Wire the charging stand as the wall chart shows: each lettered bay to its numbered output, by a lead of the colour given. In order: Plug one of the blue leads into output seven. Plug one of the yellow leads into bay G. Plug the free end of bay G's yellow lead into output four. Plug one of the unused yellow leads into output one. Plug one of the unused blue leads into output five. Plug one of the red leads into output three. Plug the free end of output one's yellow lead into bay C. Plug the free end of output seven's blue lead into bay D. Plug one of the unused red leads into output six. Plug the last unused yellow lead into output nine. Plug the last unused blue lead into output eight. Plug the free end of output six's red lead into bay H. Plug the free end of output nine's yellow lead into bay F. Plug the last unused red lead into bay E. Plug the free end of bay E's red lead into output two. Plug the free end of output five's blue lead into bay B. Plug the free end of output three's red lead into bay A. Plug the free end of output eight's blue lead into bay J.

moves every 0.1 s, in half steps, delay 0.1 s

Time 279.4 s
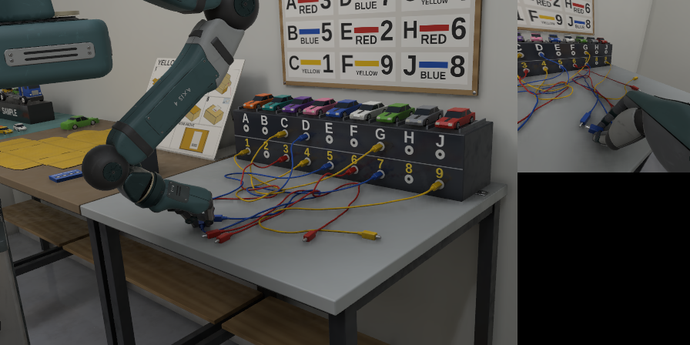C516 R465596506507579561599500489000t514537625i516559627m507545565e488498510

R523444506500504500500t502517494i503481493
R519462504t502514496i503484495m500500498
hold
Rt502514495
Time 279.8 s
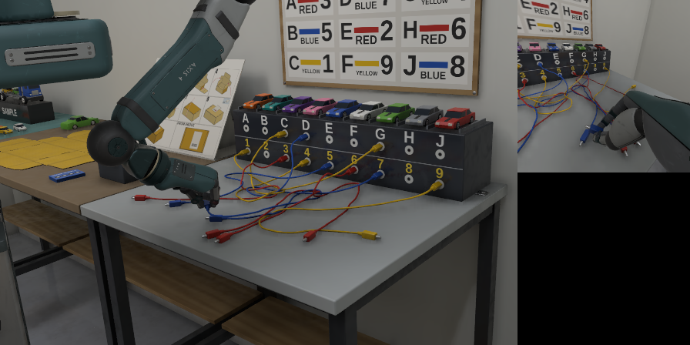C516 R469588507508579561599500487000t514537625i516558627m507545564e491488510

Rt502515495
hold
hold
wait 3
R539498508500510510500
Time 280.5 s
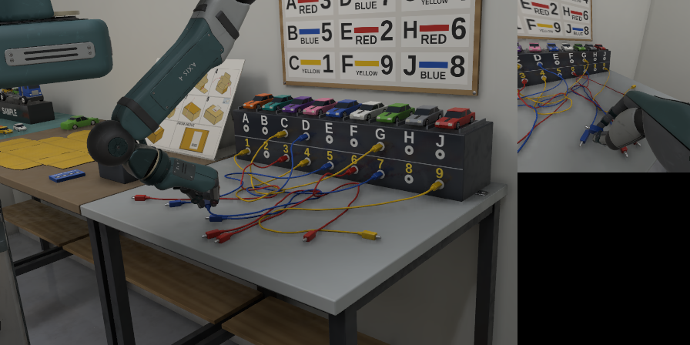C516 R469588507508579561599500487000t514537625i517558627m507545563e491488510

R576496517501520520500
R600492521500524524500t503516494i502483494
R601492520500522524500t503519493i503481492
R601490520500522524500t503521492i503478491
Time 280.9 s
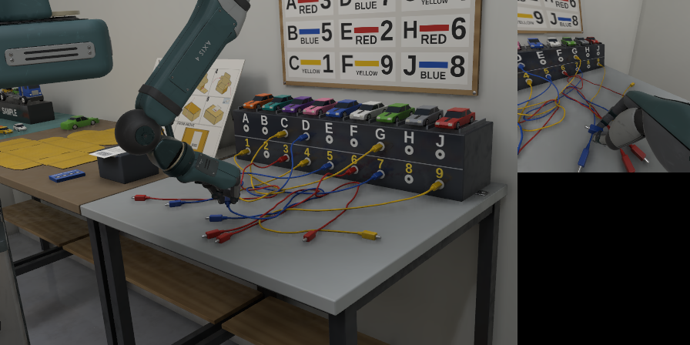C516 R478587509506579561597509479000t514537625i517558627m507545563e494472506

R599492519499522526500t503523491i503476490
R601494517499520526500t504526489i501474488
R601498517498520523500t505528487i502472486
R602500515498520523500t506528487i506472487
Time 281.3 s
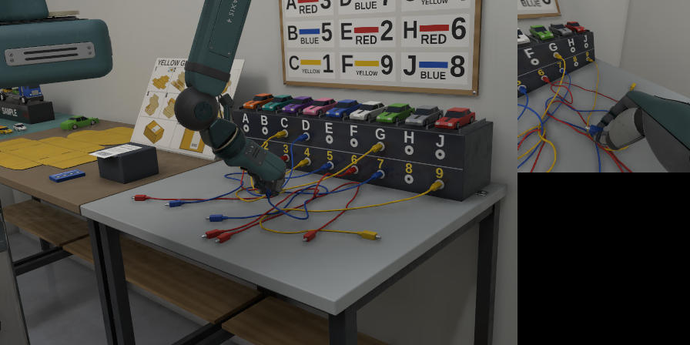C516 R501586514501580560588527462000t513537625i516558626m507545563e494453501

R602504515498520523500t506527488i505472487
R603506516498518523500
R601508517498518523500
R601508517498518523500
